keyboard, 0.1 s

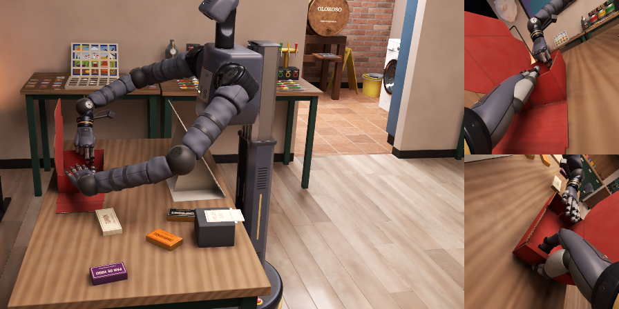R -534 757 1885, -4 100 3, 26 4 -97, 14, tips 16 25 126, 23 55 124, 6 54 123, -10 42 51, -22 41 51. L -481 781 1665, -13 84 53, 46 53 -71, 27, tips 51 -105 75, 26 -140 101, 5 -154 102, -17 -145 98, -39 -123 85. Base. Camera 790, 2 35 94, 100 -5 0

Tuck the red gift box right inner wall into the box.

R> a1 r6 x14 thumb 1 5 -4 index -1 -3 -1 middle 0 -2 -2 L> z3 little 0 1 1
